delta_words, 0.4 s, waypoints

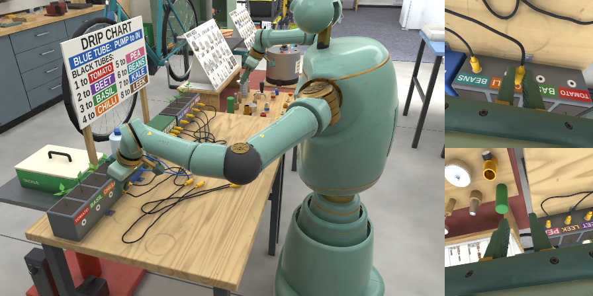R 86 536 1577, -41 91 12, -30 -1 -95, 30. L -302 604 840, -36 92 18, -40 2 -91, 13. Base. Camera 692, -1 49 87, 100 2 0

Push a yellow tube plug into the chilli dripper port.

R right 0 L left 8 down 33 away 22 ccw 6 tipleft 1 close 13 B500500500
